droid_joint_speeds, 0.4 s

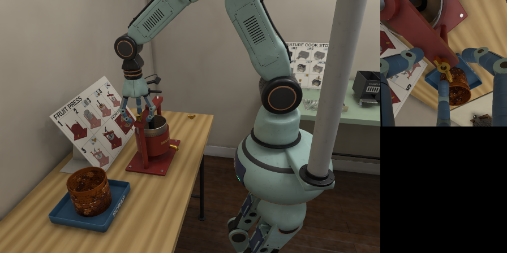R joints 10 19 107 1 50 -106, 458 -80 1052, 0 0 -100, -9 100 0, 58, tips 0 -39 146, 31 18 147, -31 18 146. Torso joints 322. Base. Camera 291 763 1506, -2 -86 -51, -100 3 -2

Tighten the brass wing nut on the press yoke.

[-0.17, -0.03, 0.04, -0.28, -0.06, 0.35, 0.57, 0.000, 0.000, 0.000, 0.000, 0.000, 0.000, 0.000, 0.000, 0.000, 0.000, 0.000, 0.000, 0.000]
